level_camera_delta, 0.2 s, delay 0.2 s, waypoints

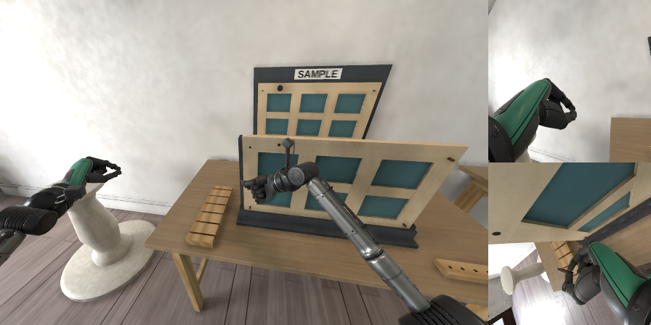R -10 346 435, -95 27 18, 32 75 57, 0, tips 18 36 106, 19 53 108, 7 44 67, -10 42 59, -22 40 54. L -421 279 447, 24 53 82, 36 73 -58, 0, tips 15 -39 124, 17 -51 125, 7 -44 68, -10 -41 61, -21 -40 55. Base. Head 10 24. Camera 1343, -1 50 87, 100 2 0

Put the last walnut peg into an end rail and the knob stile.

R503435513468542524500t500503499i500498499m500500500r500500500l500500500 L500500500t500497499i500501500m500500500r500500500l500500500 B500500500 E499500
